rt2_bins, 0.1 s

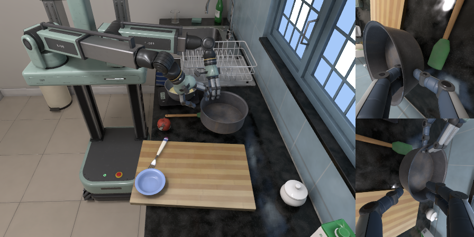R 377 547 1045, -9 57 -81, -13 80 58, 46, tips 0 -32 146, 12 31 147, -12 31 147. L 255 633 971, 57 11 -81, -80 -16 -58, 0, tips 0 5 143, 12 -12 147, -12 -11 146. Camera 1162 439 1689, -73 2 -69, 3 100 -1

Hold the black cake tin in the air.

0 128 129 128 128 128 128 161 128 128 128 128 128 128 128 128 128 128 128 128 128 128 128 255 128 128 128 128 128 128 128 128 128
